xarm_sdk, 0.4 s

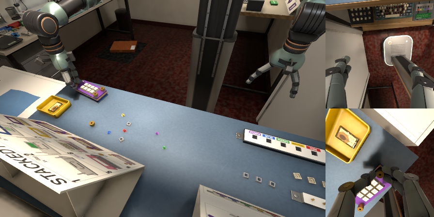R 400 -476 48, 0 0 -100, -79 -62 0, 13, tips 0 -16 145, 12 13 146, -12 15 146. L 173 263 62, -1 -1 -100, -13 -99 1, 126, tips 0 75 145, 12 -74 147, -12 -74 147. Base. Camera 749 74 471, -61 -27 -75, -37 93 -3
right.set_servo_cartesian([399.6, -476.2, 47.9, -179.8, 0.0, -51.8])
right.set_gripper_position(89)
right.move_thumb(0.0, -16.4, 145.4)
right.move_index(11.5, 13.1, 145.9)
right.move_middle(-11.5, 14.6, 145.9)
left.set_servo_cartesian([173.0, 262.5, 62.3, 179.6, 0.4, -7.5])
left.set_gripper_position(850)
left.move_thumb(0.0, 75.1, 145.4)
left.move_index(11.5, -74.1, 146.5)
left.move_middle(-11.5, -74.1, 146.5)
base.move(0.0, 0.0, 0.0)

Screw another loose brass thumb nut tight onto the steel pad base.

right.set_servo_cartesian([400.0, -476.7, 50.1, -179.8, 0.0, -49.1])
right.set_gripper_position(121)
right.move_thumb(0.0, -17.8, 145.3)
right.move_index(11.5, 17.3, 146.4)
right.move_middle(-11.5, 16.4, 145.9)
left.set_servo_cartesian([172.8, 262.8, 62.3, 179.5, 0.4, -7.5])
base.move(0.0, 0.2, 0.0)
